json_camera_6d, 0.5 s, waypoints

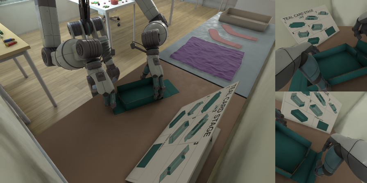R -133 50 714, 1 73 68, 41 62 -67, 27, tips 29 25 134, 25 90 135, 8 55 93. L 60 -18 807, -20 82 54, -47 -57 68, 119, tips 22 16 149, 30 -133 150, 6 -134 153. Base. Camera 596, 2 -71 -71
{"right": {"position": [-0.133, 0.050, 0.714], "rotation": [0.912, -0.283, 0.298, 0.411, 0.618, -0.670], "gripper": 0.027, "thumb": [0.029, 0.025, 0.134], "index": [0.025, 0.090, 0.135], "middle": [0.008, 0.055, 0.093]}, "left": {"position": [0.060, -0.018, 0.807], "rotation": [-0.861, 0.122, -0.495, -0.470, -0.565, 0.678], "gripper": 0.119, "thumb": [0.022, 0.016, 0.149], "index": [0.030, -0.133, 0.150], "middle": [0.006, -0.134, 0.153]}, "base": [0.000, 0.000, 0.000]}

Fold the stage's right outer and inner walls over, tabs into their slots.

{"right": {"position": [-0.177, 0.088, 0.724], "rotation": [0.912, -0.284, 0.297, 0.411, 0.617, -0.671], "gripper": 0.026, "thumb": [0.024, 0.026, 0.133], "index": [0.025, 0.090, 0.135], "middle": [0.008, 0.055, 0.093]}, "left": {"position": [0.059, -0.015, 0.810], "rotation": [-0.862, 0.122, -0.493, -0.468, -0.568, 0.677], "gripper": 0.114, "thumb": [0.021, 0.008, 0.150], "index": [0.030, -0.121, 0.154], "middle": [0.007, -0.126, 0.154]}, "base": [0.000, 0.000, 0.000]}
